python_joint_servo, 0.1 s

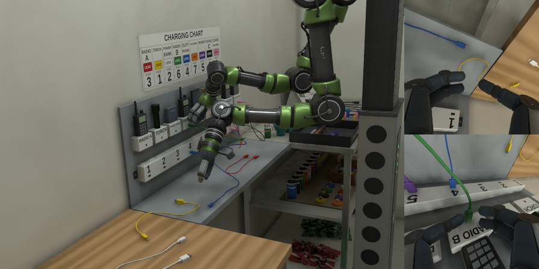R joints -40 21 85 -28 -93 -54, 577 143 223, 39 44 -81, -23 90 37, 22, tips 0 -20 130, 12 19 130, -12 19 130. L joints 20 -15 109 -42 -77 -84, 391 417 112, 28 13 -95, -29 96 4, 21, tips 0 20 129, 12 -18 131, -12 -19 131. Torso joints 816. Base. Camera -281 1555 646, 48 -83 -27, -87 -49 -6
right.servo_j([-0.700, 0.373, 1.479, -0.495, -1.632, -0.934])
right.gripper.move(0.022)
right.move_thumb(0.000, -0.020, 0.130)
right.move_index(0.012, 0.019, 0.130)
right.move_middle(-0.012, 0.019, 0.130)
left.servo_j([0.355, -0.259, 1.900, -0.742, -1.344, -1.461])
left.gripper.move(0.021)
left.move_thumb(0.000, 0.020, 0.129)
left.move_index(0.012, -0.018, 0.131)
left.move_middle(-0.012, -0.019, 0.131)
torso.move(0.816)
base.move(0.000, 0.000, 0.000)

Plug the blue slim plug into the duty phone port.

right.servo_j([-0.731, 0.296, 1.599, -0.562, -1.612, -0.910])
right.gripper.move(0.021)
right.move_thumb(0.000, -0.019, 0.130)
right.move_middle(-0.012, 0.018, 0.130)
left.gripper.move(0.022)
left.move_index(0.012, -0.019, 0.131)
left.move_middle(-0.012, -0.018, 0.131)
